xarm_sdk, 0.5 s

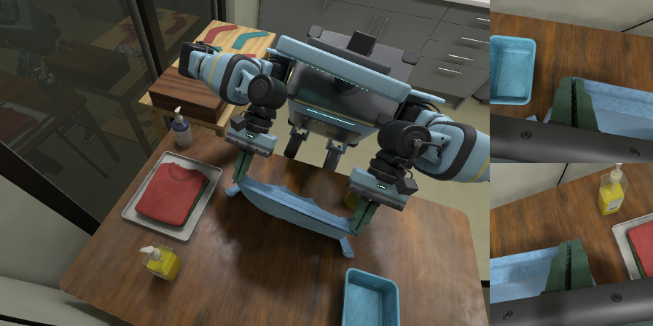R 581 -157 355, 66 -1 -75, -1 -100 0, 3. L 580 135 352, 67 -1 -75, -1 -100 0, 3. Base. Camera 871 -25 871, -53 -22 -82, -43 90 4
right.set_servo_cartesian([581.3, -157.4, 355.0, 179.8, -41.4, -0.4])
right.set_gripper_position(23)
left.set_servo_cartesian([580.5, 135.2, 352.2, 179.8, -41.8, -0.4])
left.set_gripper_position(24)
base.move(0.0, 0.0, 0.0)

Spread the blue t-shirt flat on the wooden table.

right.set_servo_cartesian([588.6, -164.4, 435.3, 179.6, -47.7, -0.1])
right.set_gripper_position(12)
left.set_servo_cartesian([585.3, 128.7, 431.8, 179.6, -48.2, -0.4])
left.set_gripper_position(0)
